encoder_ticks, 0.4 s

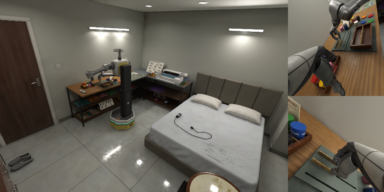R joints 40 4 -55 77 2 -77 66, 659 71 89, 0 0 -100, 100 0 0, 18, tips 16 34 135, 25 67 135, 7 67 135, -11 43 72. L joints 7 77 -28 127 68 -45 -2, 490 361 183, 0 0 -100, -69 72 0, 104, tips 9 10 133, 25 -112 135, 6 -113 135, -11 -113 131. Torso joints 858. Base. Camera -1954 1803 1179, 55 -72 -43, -78 -63 5
2505,2093,1420,2922,2067,1168,2799,18,16,34,135,25,67,135,7,67,135,-11,43,72,2129,2925,1731,3490,2826,1541,2023,104,9,10,133,25,-112,135,6,-113,135,-11,-113,131,858,0,0,2048

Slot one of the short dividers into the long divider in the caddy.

2485,2080,1401,2850,2040,1241,2820,18,16,33,135,25,67,135,7,67,135,-11,44,71,2129,2925,1731,3490,2826,1541,2023,104,9,10,133,25,-112,135,7,-113,135,-11,-113,131,858,0,0,2048
